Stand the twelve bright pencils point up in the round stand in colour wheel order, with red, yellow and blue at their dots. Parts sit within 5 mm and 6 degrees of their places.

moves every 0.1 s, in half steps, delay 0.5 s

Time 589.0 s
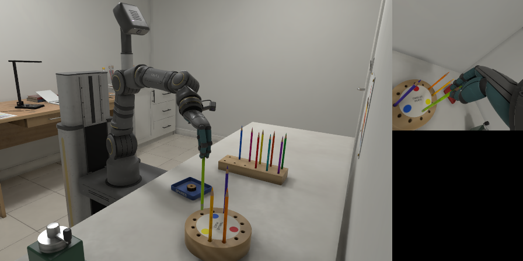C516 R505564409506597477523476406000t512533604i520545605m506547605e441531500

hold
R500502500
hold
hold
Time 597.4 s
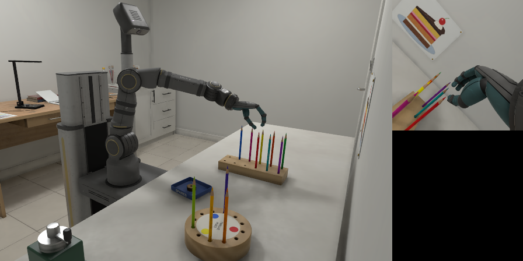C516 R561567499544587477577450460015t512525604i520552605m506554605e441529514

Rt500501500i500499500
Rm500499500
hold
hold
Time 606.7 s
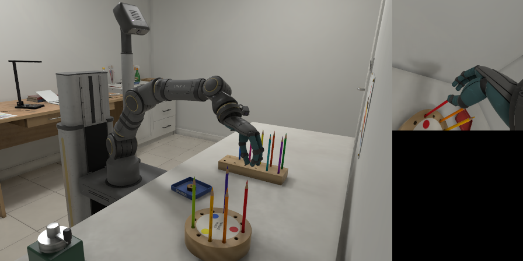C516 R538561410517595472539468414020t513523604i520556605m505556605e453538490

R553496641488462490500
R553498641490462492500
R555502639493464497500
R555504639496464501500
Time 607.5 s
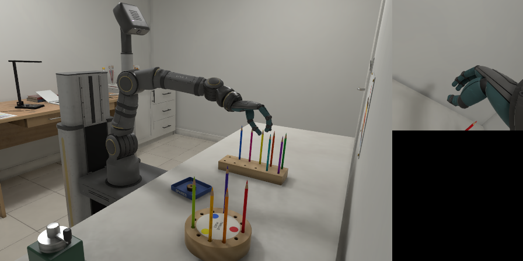C516 R555556454542583464559444441020t513523604i520556605m505556605e443530509

R539530597
R528534568
R515530540
R507526519500498500500
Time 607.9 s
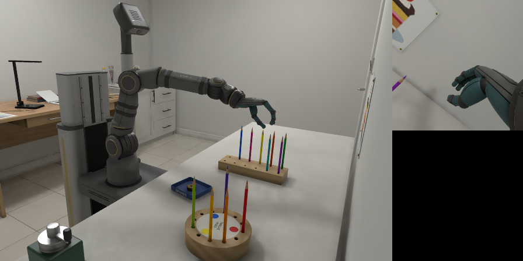C516 R564558476545584471570446453020t513523604i520556605m505556605e446531510

R503518506
R500512500
R500506498
hold
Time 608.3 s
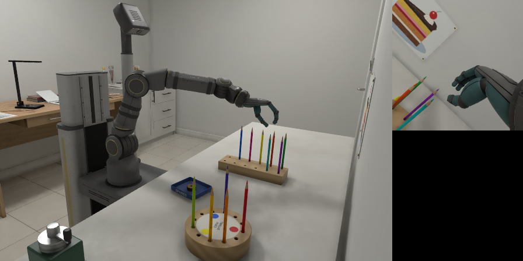C516 R570562492544586474575449457020t513523604i520556605m505556605e450532509

hold
hold
hold
hold
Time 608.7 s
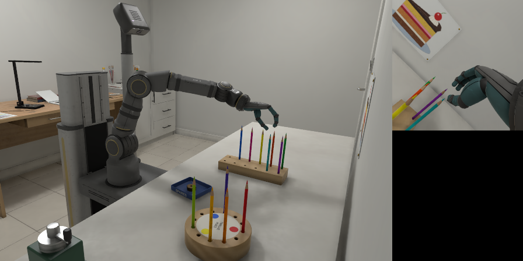C516 R571565494544586475575449458020t513523604i520556605m505556605e451532509

R499500496
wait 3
R500514498t500502500i500498500m500498500
R498532500t500504500i500496500m500496500
R498550500m500496500
R498560500t500503500i500496500m500496500
R500558500t500503500i500496500m500496500
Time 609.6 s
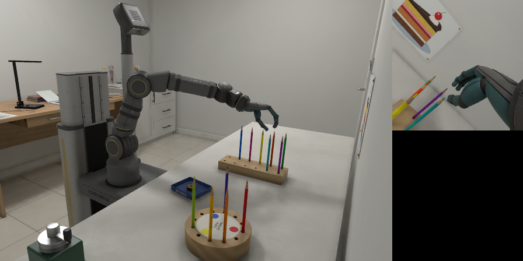C516 R571566493544586475575449458020t513523604i520556605m505556605e451532509

R500548500t500503500i500496500m500496500
R500530498t500503500i500496500m500497500
Rt500500501i500501500m500501500
R500506498t500501500i500499500m500499500
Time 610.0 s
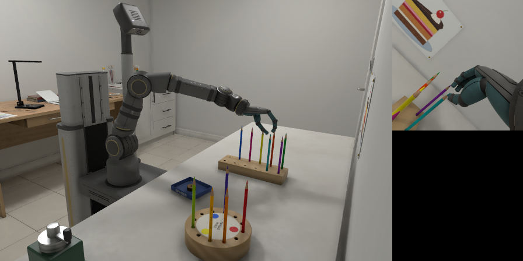C516 R571572493544586475575449458012t513527604i520552605m505551605e451533509

hold
hold
hold
Rt500503499i500498499m500498499
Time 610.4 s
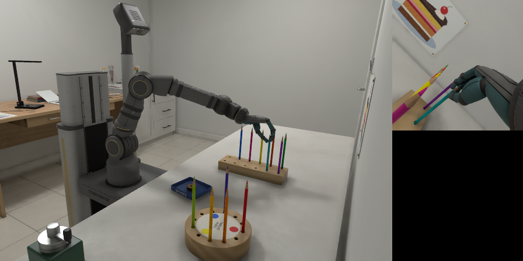C516 R571578494544586475575449458006t513530604i520548605m505548605e452533509

Rt500505499i499497499m500497499
hold
hold
Rt500504498i500497499
Rm500498499
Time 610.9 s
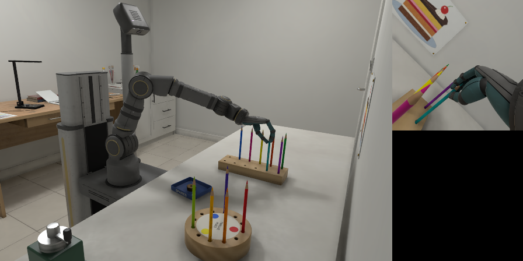C516 R571578493544586475575449458005t513530604i520548605m505547605e452533509

hold
hold
R501486496508500513500
R503472495514502524500
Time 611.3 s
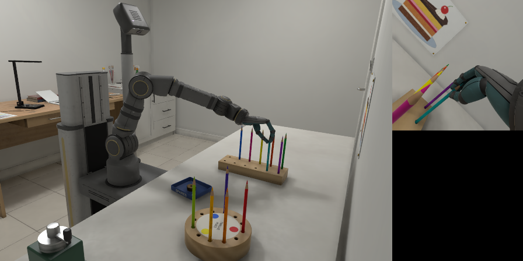C516 R571578493544586475575449458002t513532604i520547605m505546605e452533509

R505454495520502535500t500503500i499498500
R506444497523500539500
R504442499520496531500t500502500
R500448500514496522500
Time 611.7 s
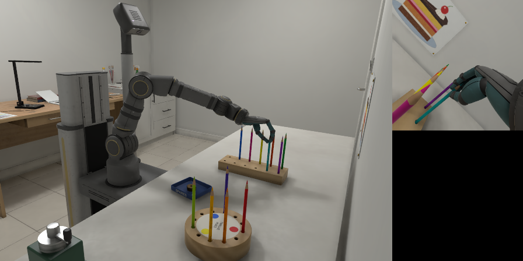C516 R571578493544586475575449458001t513532603i520546605m506546605e453533509

R498464500t500503499
hold
hold
R500496498
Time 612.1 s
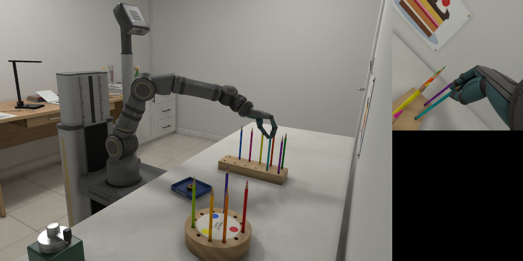C516 R571572493528594483582467452001t513532604i520546605m506546605e457536505

hold
hold
R492496491
R484494480
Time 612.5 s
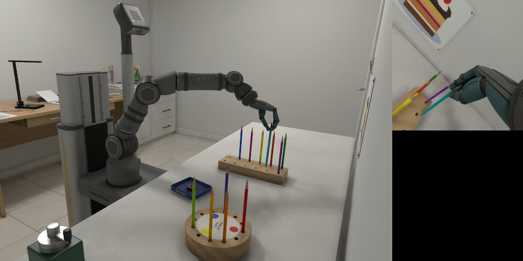C516 R571566493522597488584475452001t513533604i520546605m506545604e459537504

R467488461497504494500
R451486442494510489500
R434482424489516482500
R422482412485520474500
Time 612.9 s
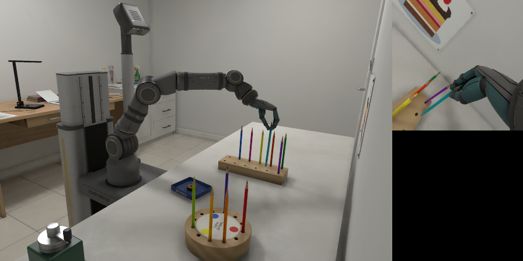C516 R571566493522597488584475453001t513533604i520546605m506545604e459537504

R414484403483526473500
R409486400483530473500
R409490398486534478500
R409492396491536485500
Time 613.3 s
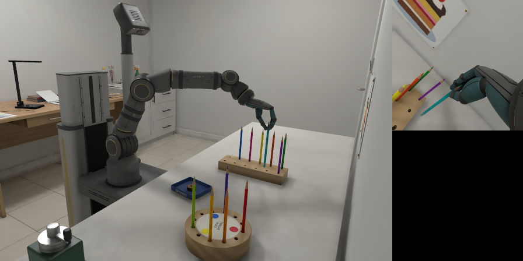C516 R565564486526595484581470450001t513533604i520546605m506545604e451533506

R411494396494538491500
R412494394499538494500
R412496394502538498500
R412498392504538499500
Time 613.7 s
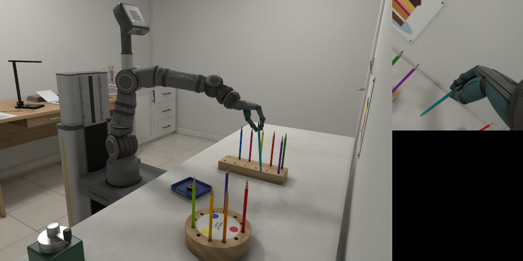C516 R550561468537588470565452441001t513533604i520546605m506545604e438529513

R414502391511538504500
R414504391520536509500
R415506389526532512500
R416508391531528513500
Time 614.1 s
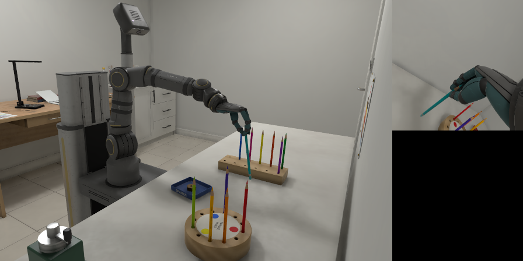C516 R537561453533586462552450431001t513533604i520546605m506545604e433529517

R418512395530524511500
R424518404526518510500
R437522422517512505500
R453524443
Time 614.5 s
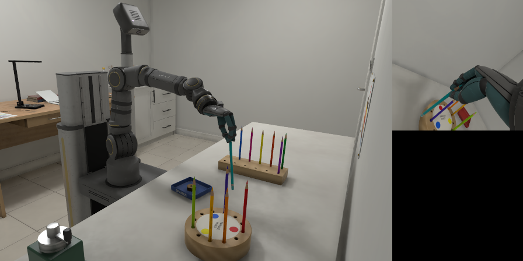C516 R524561436523590464539458418001t513533604i520546605m506545604e434529515

R474522466
R487520484
R497516492
hold
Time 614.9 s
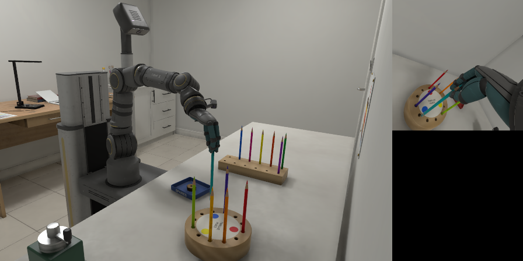C516 R511564421515596476531473409001t513533604i520546605m506545604e436529508

R500506498
hold
hold
hold
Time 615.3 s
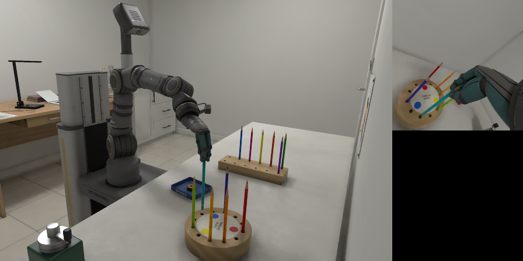C516 R508567417514596477530474408001t513533604i520546605m506545604e437529507

hold
hold
R500500500
hold
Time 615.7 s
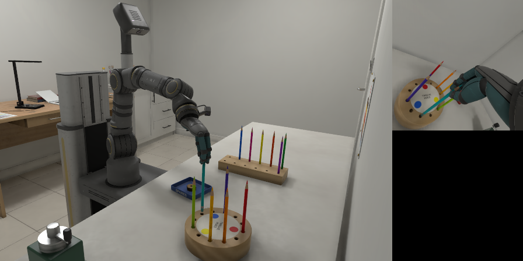C516 R508568417514596477530474408001t513533604i520546605m506545604e437529507

R502500500
R502500500
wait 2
R500504498
R500508498
R500510498
R500510498
R500512498
R500514498
R500526498
R500536500
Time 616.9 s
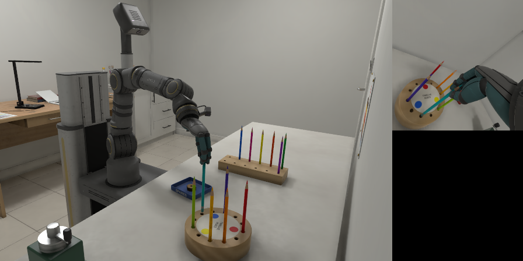C516 R508569417514596477530474408001t513533604i520546605m506545604e437529507

R500542500
R500540500
R500528498
hold
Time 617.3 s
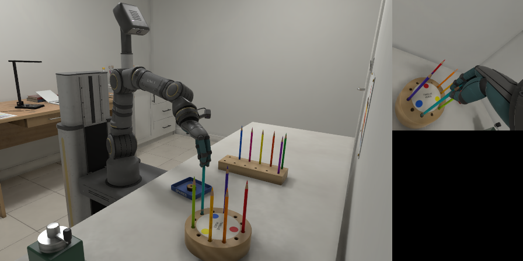C516 R508571416514596477530474408001t513533604i520546605m506545604e437529507

hold
R500502500
hold
hold
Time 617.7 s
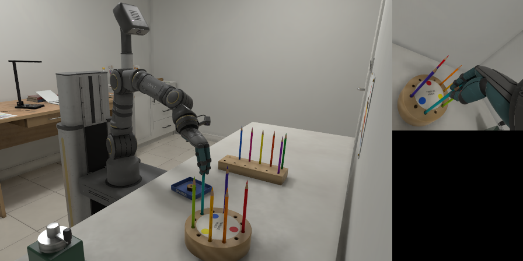C516 R508577416514596477530474408001t513533604i520546605m506545604e437530507

hold
R501500496t500502499i500499499m500499500
R501500494t500498500i500502500m500503501
R503500491t500493501i500507500m500508501
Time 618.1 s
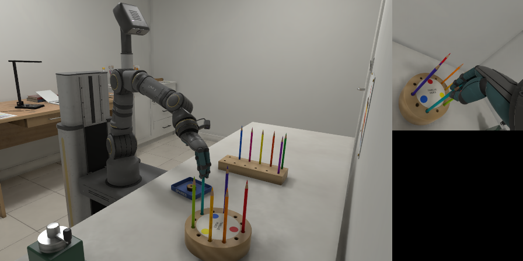C516 R508578416514596477530474408001t513533604i520546605m506545604e437530506

R503498491t500491500i501509500m500510500
R503494493t500493500i500507500m500507500
R501486496t500496500
R500470500
R499450506
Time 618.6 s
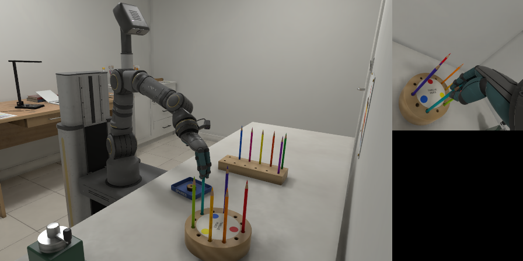C516 R508578416514596477530474408003t513531604i520548605m506547605e437530506

R506430525500498500500
R516418546498496498500
R530422578493488497500
R541436605487482494500
